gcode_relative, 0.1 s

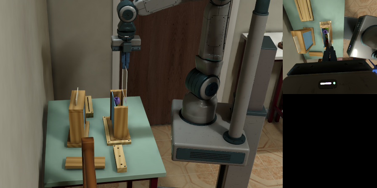R 382 40 321, 0 0 -100, -97 -24 0, 2. Camera 264 1414 993, 3 -86 -50, -100 -6 5

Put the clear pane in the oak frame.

G91 G1 X0.0 Y-0.1 Z-2.0 A0.0 B0.0 C0.0 S0.0
